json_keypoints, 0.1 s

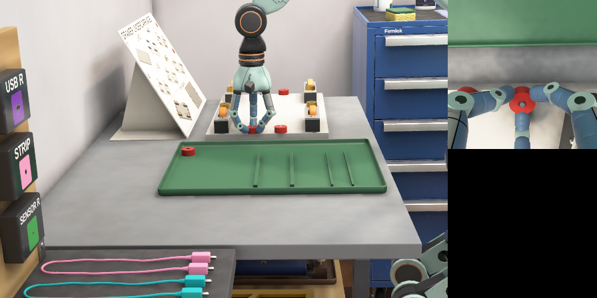R 493 69 792, 1 0 -100, 91 -41 1, 21, tips 0 -18 144, 16 9 144, -17 10 144. Base. Camera 217 1754 1238, 19 -94 -28, -98 -19 -4
{"arm": {"points": [490.9, 69.0, 911.7, 473.9, 77.6, 791.4, 511.4, 60.6, 791.9], "thumb": [0.0, -18.3, 144.4], "index": [15.7, 8.7, 144.0], "middle": [-17.1, 9.7, 144.4]}, "base": [0.0, 0.0, 0.000]}

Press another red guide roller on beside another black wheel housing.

{"arm": {"points": [491.3, 68.9, 911.4, 480.6, 74.6, 791.3, 504.6, 63.7, 791.5], "thumb": [0.0, 3.6, 132.4], "index": [-12.4, -7.8, 124.2], "middle": [13.0, -8.2, 123.2]}, "base": [0.0, -0.2, 0.000]}
